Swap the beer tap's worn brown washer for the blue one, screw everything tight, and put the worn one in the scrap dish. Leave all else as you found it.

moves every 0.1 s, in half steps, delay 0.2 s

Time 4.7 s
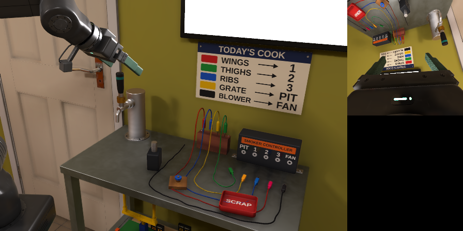C522 R465548461550564558426498567110e344495413

hold
R496500514496498501500
R492502532491494505500
R488504554482490510500
R485506575475486513500
R480506587471484514500
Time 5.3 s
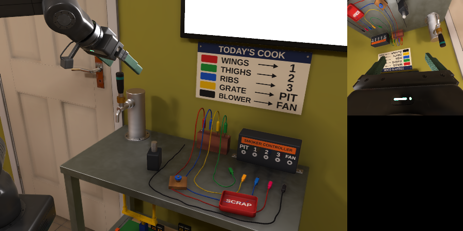C522 R464549466547568556424499565110e346495412

R478506592471484516500
R478506592471484516500
R477506590470482516500
R477504590470482516500
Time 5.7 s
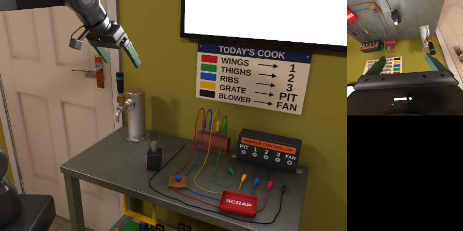C522 R460550484533584544417503555110e359492410

R479504589471482516500
R479504589471482516500
R476504588471484516500
R478502587471484516500
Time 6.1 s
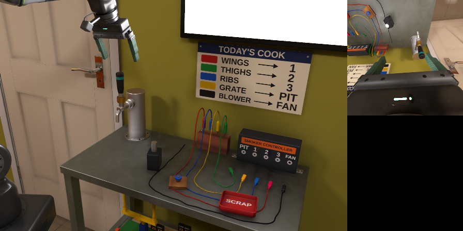C522 R455551503517595527410504543110e375491423

R479502583471484516500
R481502570477486514500
R485502549482490510500
R490498528489494506500
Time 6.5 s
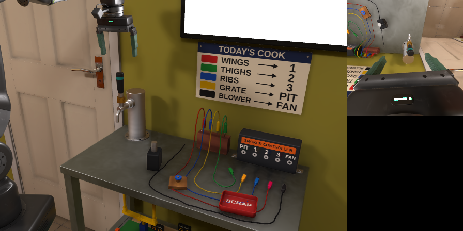C522 R451552522504600507405502531110e387493444

R496498512
R499498503501498502500
hold
R497498499500500500500
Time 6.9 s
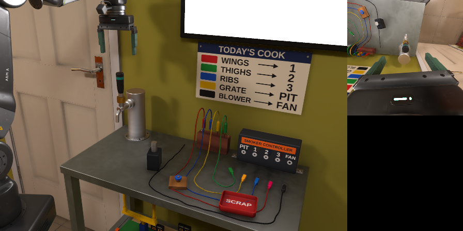C522 R449552527500600500404500528110e391497455

hold
hold
hold
hold
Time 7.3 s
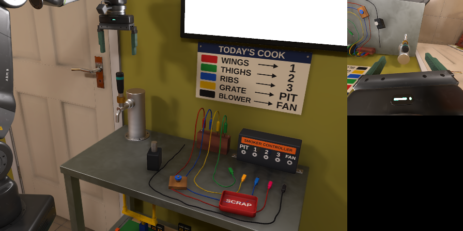C522 R449552528500600500404500527110e392497455

hold
hold
R497498497
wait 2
R497502499500500500460
R498516501500500500460
R499536503500500500460
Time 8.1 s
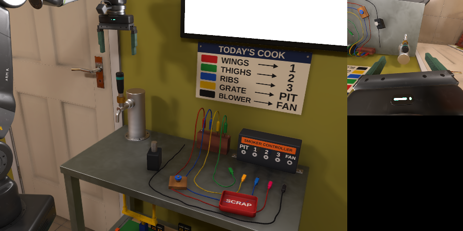C522 R449552527500600500404500527110e391497455

R499560503
R498576501500500500460
R499582498500500500463
R499576498
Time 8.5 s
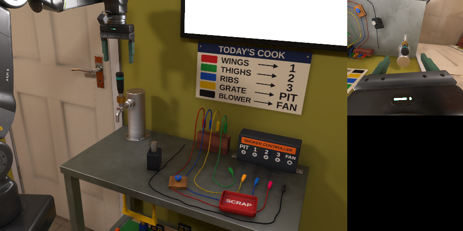C522 R449562528500600500404500527075e392497456

R497556499
R497534499
R497518499
R499508498
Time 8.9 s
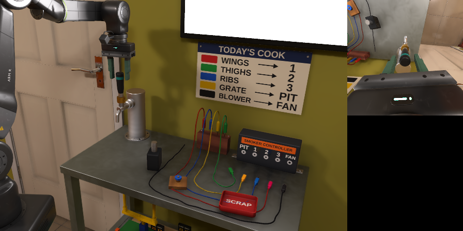C522 R449576528500600500404500527049e393498457

R499502498
hold
R497498499500500500460
R497498499500500500460
R497498499502500499460
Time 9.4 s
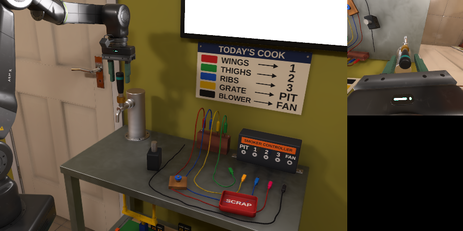C522 R449578528500600500404500527049e393498458

hold
R499498496500500500460
R497498497500500500472
hold
hold
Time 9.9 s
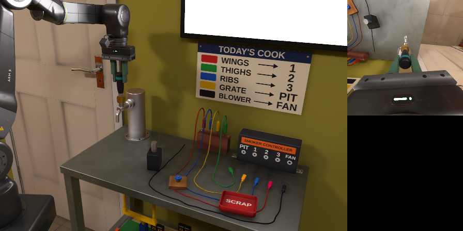C522 R449578528500600500404500527028e393498458

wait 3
R497498499500452500500
R497498499500406500500
R497498497500388500500
R497498497500386500500
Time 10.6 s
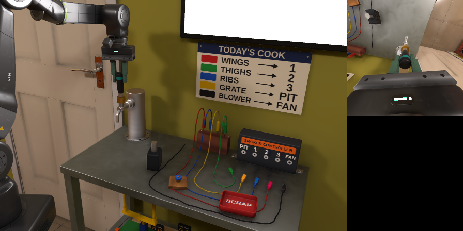C522 R449578528500600500400500505028e393498458

R497498497500386500500
R497498497500388500500
R497498497500388500500
R497498497500388500500
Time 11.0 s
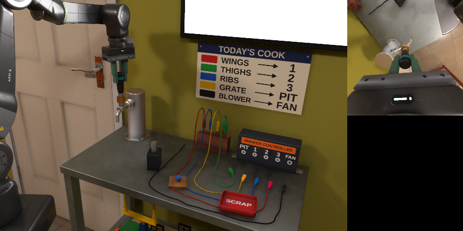C522 R449578528500600500430500429028e393498458

R497498497500388500500
R497498497500388500500
R497498497500386500500
R497498497500386500500
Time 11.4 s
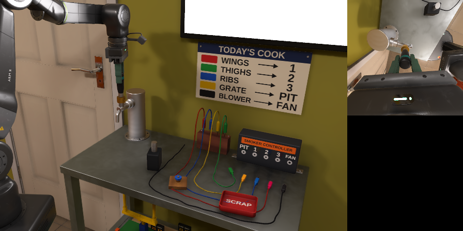C522 R449578528500600500505500400028e393498458

R497498497500388500500
R497498497500388500500
R497498497500388500500
R497498497500388500500
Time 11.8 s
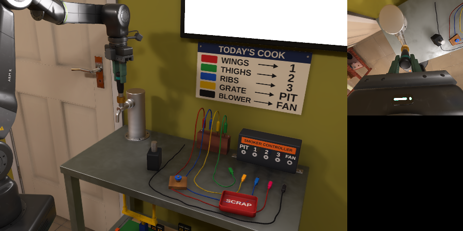C522 R449578528500600500578500437028e393498458

R497498497500386500500
R497498497500386500500
R497498497500388500500
R497498497500388500500
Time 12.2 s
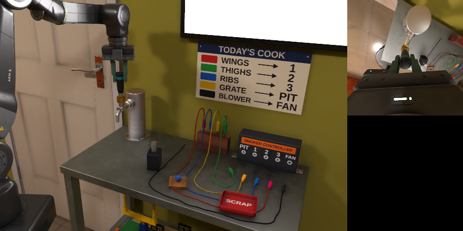C522 R449578528500600500599500516028e393498458

R497498497500388500500
R497498497501388502500
R497498497500386500500
R497498497500386500500
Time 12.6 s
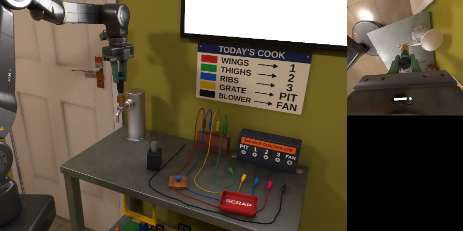C522 R449578528500600500555500583028e393498458

R497498497500388500500
R497498497500388500500
R497498497500388500500
R497498497500394500500
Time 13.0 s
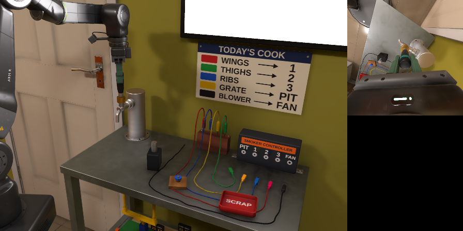C522 R449578528500600500475500597028e393498457

R497498497500434500500
R497498497500476500500
hold
hold
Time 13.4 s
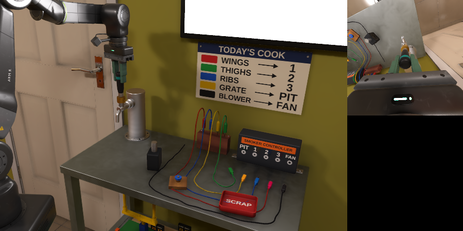C522 R449578528500600500424500565028e393498457

R497498497500500500511
hold
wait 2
R497498499500502500500
hold
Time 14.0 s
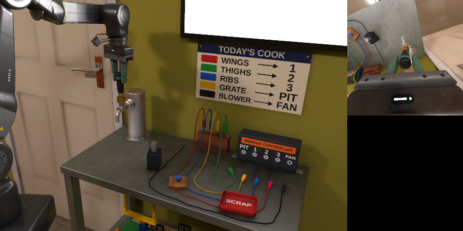C522 R449578528500600500423500564039e393498457

R499500498500508500500
R499500498500546500500
R499498498500588500500
R497498499500610500500
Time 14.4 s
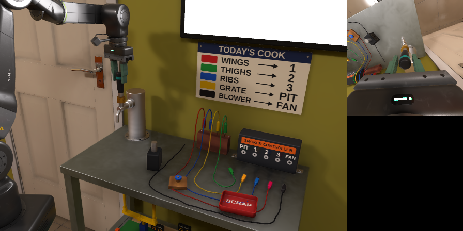C522 R449578528500600500428500569039e393498458

R497498499500612500500
R497498499500612500500
R499498498500612500500
R499498498500614500500
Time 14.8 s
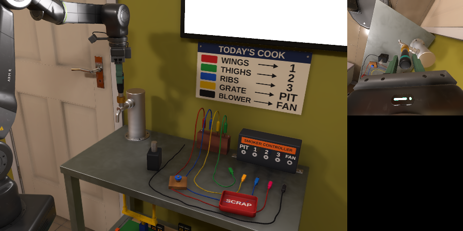C522 R449578528500600500499500600039e393498458

R499498498500614500500
R497500499500612500500
R497500499500612500500
R497498499500612500500
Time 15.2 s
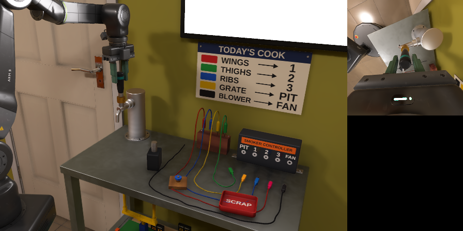C522 R449578528500600500574500568039e393498458

R499498498500612500500
R499498498500612500500
R497498499500612500500
R497498499500612500500
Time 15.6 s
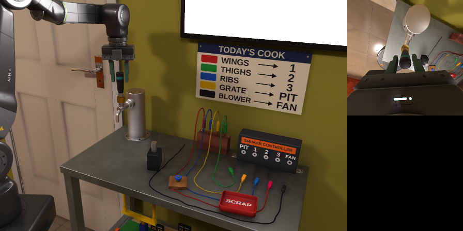C522 R449578528500600500600500491039e393498458

R497498499500612500500
R499500498500614500500
R499500498500614500500
R497498497500612500500
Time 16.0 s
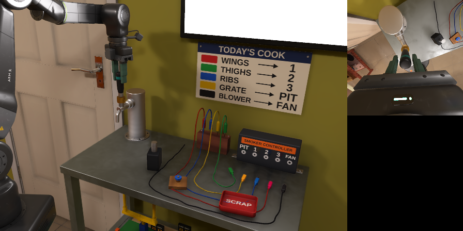C522 R449578528500600500560500420039e393498458

R497498497500612500500
R497498499500612500500
R499498498500612500500
R499498498502612499500
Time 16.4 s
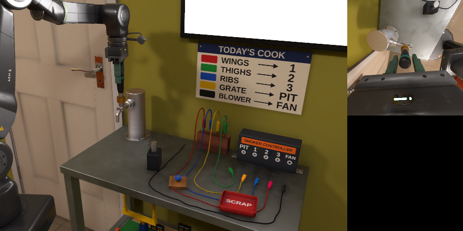C522 R449578528500600500481500402039e393498458

R499498498502612499500
R497498499500612500500
R497500499500614500500
R497500499500614500500
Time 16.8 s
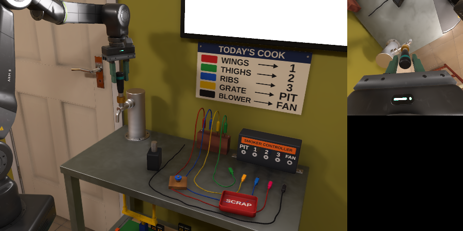C522 R449578528500600500415500448039e393498458

R499498498500604500500
R499498498500566500500
hold
hold
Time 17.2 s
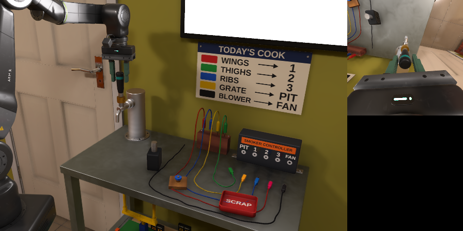C522 R449578528500600500403500523039e393498458

R497498499500500500461
hold
hold
hold
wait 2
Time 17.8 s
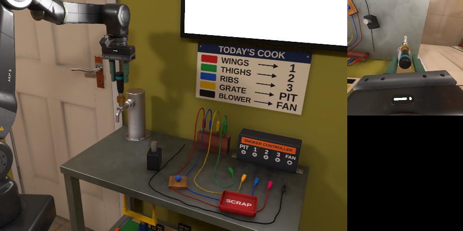C522 R449578528500600500404500527029e393498458

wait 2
R497498499500454500500
R497498499500406500500
R497498499500388500500
R497498499500388500500
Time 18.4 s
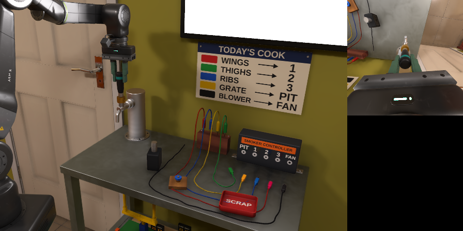C522 R449578528500600500400500505028e393498458

R497498499502388499500
R499498498502388499500
R499498498500388500500
R499498498502388499500
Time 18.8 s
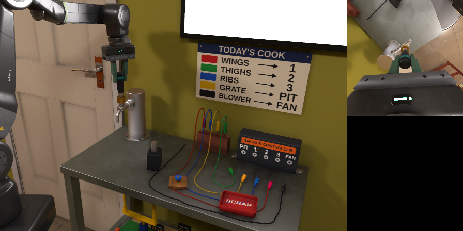C522 R449578528500600500422500437028e393498458

R497498499502386499500
R497498499502386499500
R497498499500388500500
R497498499500388500500
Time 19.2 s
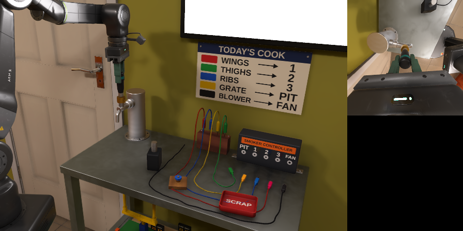C522 R449578528500600500495500400028e393498458

R497498499501388502500
R497498499501388502500
R497498499501386502500
R497498499501386502500
